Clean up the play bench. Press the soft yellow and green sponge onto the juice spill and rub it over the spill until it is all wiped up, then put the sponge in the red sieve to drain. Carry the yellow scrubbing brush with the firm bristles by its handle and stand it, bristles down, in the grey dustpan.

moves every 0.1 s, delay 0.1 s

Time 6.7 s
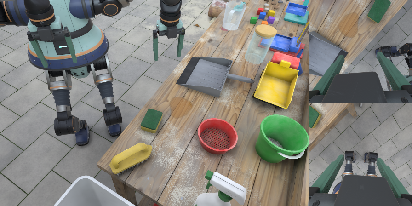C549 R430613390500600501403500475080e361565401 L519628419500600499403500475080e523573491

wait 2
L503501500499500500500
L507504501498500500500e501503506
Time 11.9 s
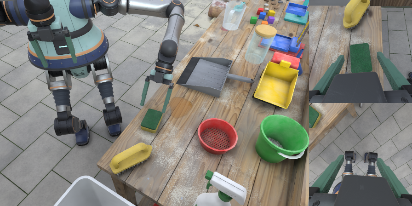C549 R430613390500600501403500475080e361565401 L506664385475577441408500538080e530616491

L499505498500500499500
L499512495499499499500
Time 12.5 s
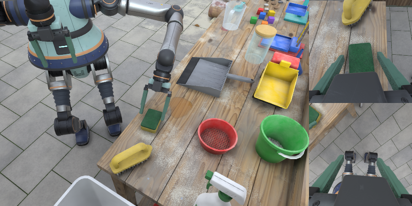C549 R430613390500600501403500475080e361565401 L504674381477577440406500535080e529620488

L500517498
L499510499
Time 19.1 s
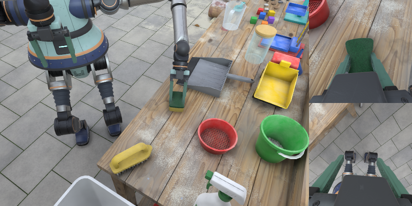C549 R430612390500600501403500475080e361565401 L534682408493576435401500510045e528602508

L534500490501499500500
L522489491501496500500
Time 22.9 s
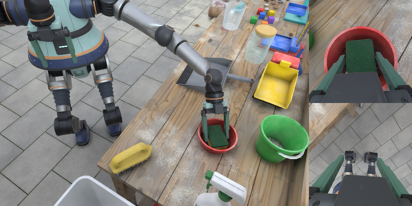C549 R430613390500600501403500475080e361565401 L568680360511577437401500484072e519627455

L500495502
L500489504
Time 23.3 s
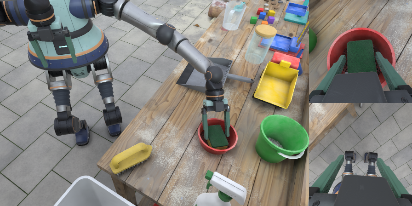C549 R430613390500600501403500475080e361565401 L568676361511577437401500484072e520626457

L493461511500501501500e513485522
L486457509501504501500e510483519
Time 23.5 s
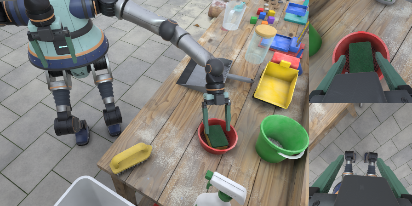C549 R430613390500600501403500475080e361565401 L567671363511576436401501484072e523624461

L474460502501509500500
L462470494502513500500
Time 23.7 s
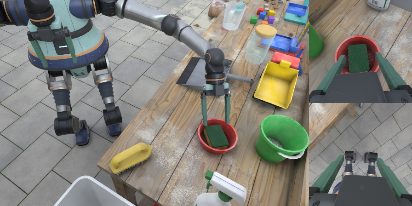C549 R430613390500600501403500475080e361565401 L563659365508577437401500488072e525620466

L454479487502516501500
L451487483502517501500
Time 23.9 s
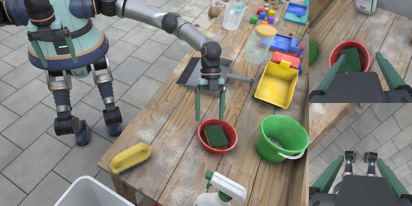C549 R430613390500600501403500475080e361565401 L554653363501578437400500498072e526618466

L450493482502518500500
L450495481502518500500
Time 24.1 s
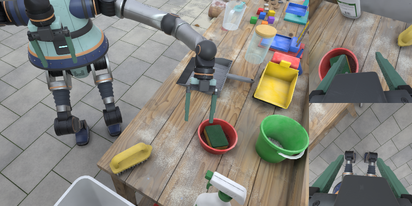C549 R430613390500600501403500475080e361565401 L543651359493579439401500511072e525618463

L449497481502518500500
L450499482502518499500
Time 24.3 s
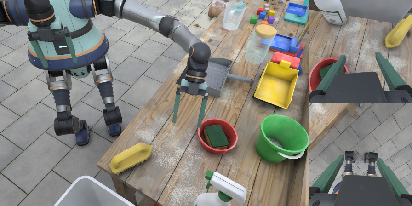C549 R430613390500600501403500475080e361565401 L532650355485580442403500525072e523618458

L451501483502518499500
L450502483502518500500e484496474
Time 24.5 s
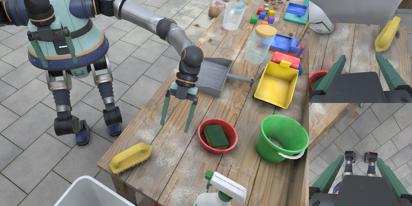C549 R430613390500600501403500475080e361565401 L521650351478581446408500538072e520618453

L451503483502517499500
L452504483502517499500
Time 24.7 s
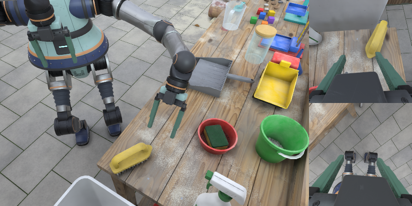C549 R430612390500600501403500475080e361565401 L510650347471582450414500550072e516617447

L454505484502516499500
L460504486501514499500
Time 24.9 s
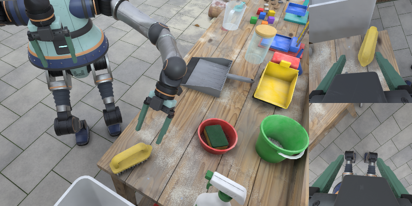C549 R430613390500600501403500475080e361565401 L499652344465583456421499561072e511617441

L471503490501510499500
L482502493500506499500
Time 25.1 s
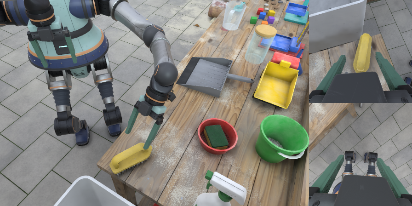C549 R430613390500600501403500475080e361565401 L491652341462583460427500569072e506616435

L492501497500503500500
hold
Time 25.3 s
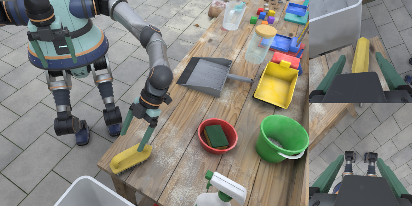C549 R430613390500600501403500475080e361565401 L488653340461584462430500571072e503616432

hold
L499506498500501500489
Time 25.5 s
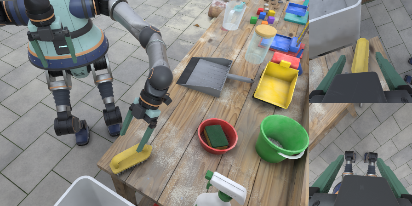C549 R430613390500600501403500475080e361565401 L488653340461584462430500572072e503615432

L498514497500502500500
L495523495500503500500
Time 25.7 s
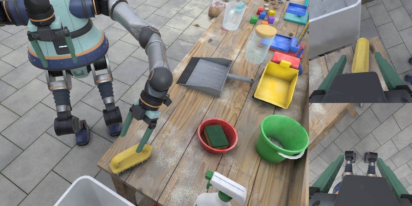C549 R430613390500600501403500475080e361565401 L488655339460584463431500572064e502616432

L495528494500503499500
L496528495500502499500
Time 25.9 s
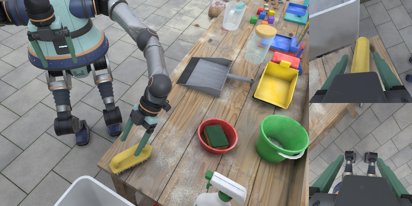C549 R430613390500600501403500475080e361565401 L487660338459584464433499574061e500617430

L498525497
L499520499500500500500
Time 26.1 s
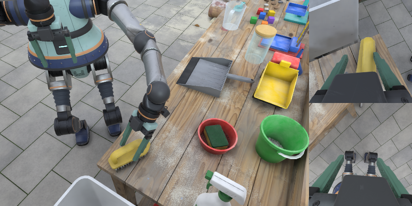C549 R430612390500600501403500475080e361565401 L486666337459584464434500575061e497619429

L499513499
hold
